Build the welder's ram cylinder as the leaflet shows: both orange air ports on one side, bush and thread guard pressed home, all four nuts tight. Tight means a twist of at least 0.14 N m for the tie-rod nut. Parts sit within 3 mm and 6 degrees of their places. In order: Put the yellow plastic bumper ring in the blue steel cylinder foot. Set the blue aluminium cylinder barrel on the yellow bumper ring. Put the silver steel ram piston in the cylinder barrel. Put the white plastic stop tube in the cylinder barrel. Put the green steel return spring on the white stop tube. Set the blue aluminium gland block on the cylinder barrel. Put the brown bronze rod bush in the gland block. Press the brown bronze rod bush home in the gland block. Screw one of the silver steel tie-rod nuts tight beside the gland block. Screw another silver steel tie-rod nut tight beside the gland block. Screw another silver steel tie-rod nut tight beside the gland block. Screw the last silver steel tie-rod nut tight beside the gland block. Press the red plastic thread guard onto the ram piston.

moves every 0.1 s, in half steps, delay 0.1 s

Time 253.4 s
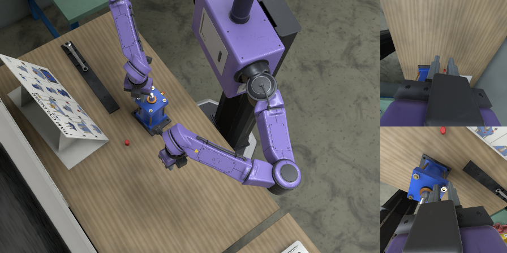C566 R483883445500600500400500497022e464806524 L515861373500600500417500445022e595821351

R500500502500352500500e491550514
R500500500500354500500
R500500500500354500500e496548506
R500500500500354500500
R500502500500354500500e497550510
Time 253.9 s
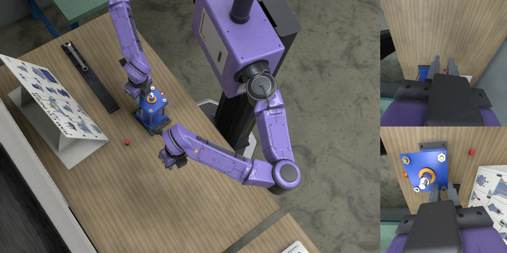C566 R483883445500600500453500412022e463816526 L515862373500600500417500445022e595821351

R500502502500354500500
R500502500500352500500e500546508
R500500500498352502500e502546506
R500500500498352500500e504548502
R500500500500354500500e504546506
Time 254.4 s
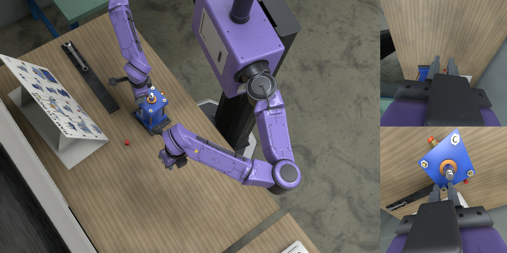C566 R482883445500600500552500415022e463825527 L515862373500600500417500445022e595821351

R500500500500358500500
R500500500500374500500e506538500
R500500500500398500500
R500498500500434500500
R500498500500470500478
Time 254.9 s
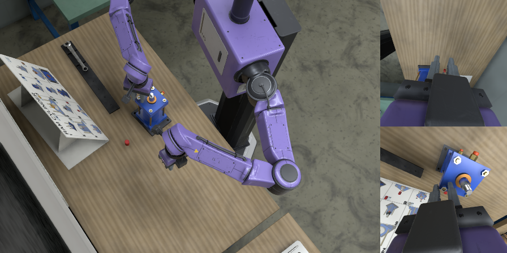C566 R482883446500600500599500487022e464832527 L515862373500600500417500445022e595821351

R500496500500514502500
R500498500500550500500e498488498
R500498500500590500500
R500498500500620500500e496472500
R500498500500638500500
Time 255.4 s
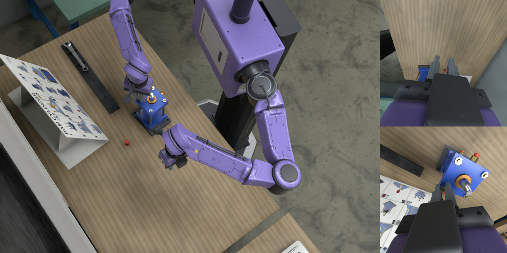C566 R482883445500600500593500465012e463829527 L515862373500600500417500445022e595821351

R500498500500646500500e496460498
R500498500500646500500
R500498500500648500500e496454500
R500498500500648500500
R500498500500648500500e500458494
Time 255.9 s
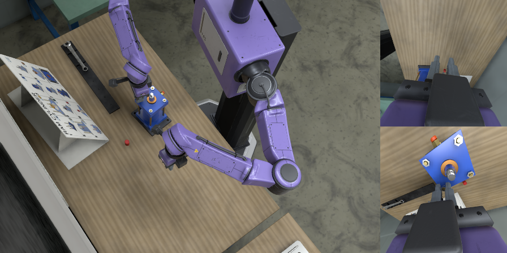C566 R482883445500600500529500404012e463822527 L515862374500600500417500445022e595821351

R500498500500648500500
R500498500500648500500e502458496
R500498500500648500500
R500498500502646500500e507454488
R500498500500646500500
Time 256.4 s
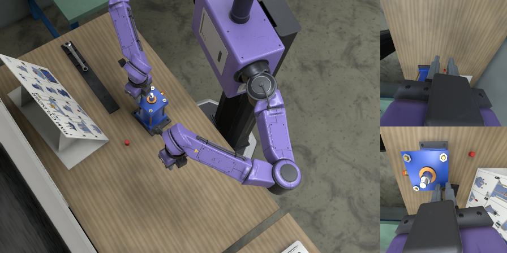C566 R482883446500600499431500427012e463813526 L515862374500600500416500445022e594821351

R500498500500648500500e508452492
R500498500500648500500
R500498500500648500500e513452489
R500498500500648500500
R500498500500648500500e517452487
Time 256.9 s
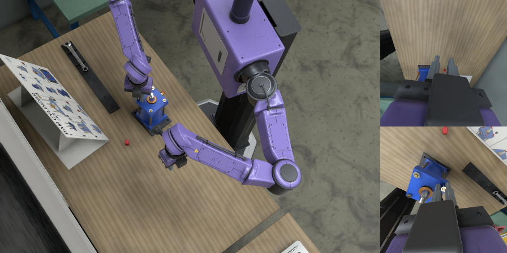C566 R483883446500600500405500532012e465801523 L515862374500600500417500445022e594821351

R500498500500648500500
R500498500500648500500e521450483
R500500500500646500500
R500500500500648500500e527448481
R500500500500648500500
